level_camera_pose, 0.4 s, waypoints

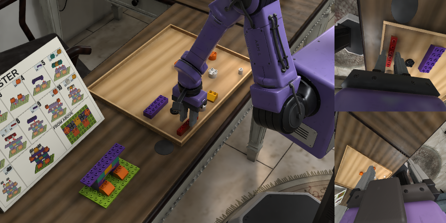R 306 767 1537, 0 100 0, 98 0 21, 94. L 67 1027 988, 0 100 0, -80 0 60, 25. Camera 1069, 0 71 70, 100 0 0
R577692634500600500598500521094 L517757497500600500420500560025

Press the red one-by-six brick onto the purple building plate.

R576692634500600500598500521094 L517761497500600500420500560000
